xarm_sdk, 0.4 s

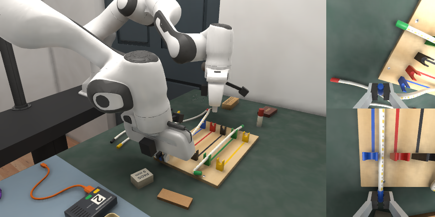R 751 -152 33, 5 21 -98, 99 -14 2, 9. L 794 163 67, 2 -7 -100, 27 -96 7, 9. Camera 1024 -620 397, -46 80 -38, 87 49 -1
right.set_servo_cartesian([751.3, -151.6, 33.3, 178.9, -12.2, 82.3])
right.set_gripper_position(92)
left.set_servo_cartesian([794.3, 163.2, 67.4, 176.1, -0.2, 15.5])
left.set_gripper_position(93)

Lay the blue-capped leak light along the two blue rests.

right.set_servo_cartesian([743.9, -155.5, 71.0, 178.8, -12.2, 81.7])
right.set_gripper_position(0)
left.set_servo_cartesian([794.6, 163.3, 70.9, 176.1, -0.2, 15.5])
left.set_gripper_position(0)
